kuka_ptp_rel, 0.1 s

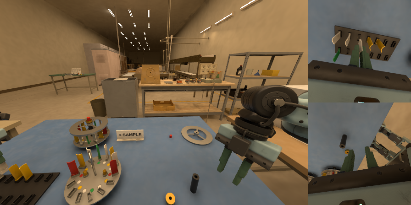R joints 135 57 -83 117 -62 94 -56, 413 -217 155, -12 24 -96, -87 -49 -1, 28. L joints 139 69 -98 77 -86 100 6, 521 539 113, 1 0 -100, -3 -100 0, 5. Torso joints 343. Base. Camera 228 -4 434, 94 -4 -35, -5 -100 0

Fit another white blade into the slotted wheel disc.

R: PTP_REL {A1 0.00, A2 -0.09, A3 -0.01, A4 -0.03, A5 -0.01, A6 -0.01, A7 0.05}
L: PTP_REL {A1 0.55, A2 -0.40, A3 1.15, A4 0.71, A5 0.57, A6 1.50, A7 -6.06}
L: GRIP(0.2)
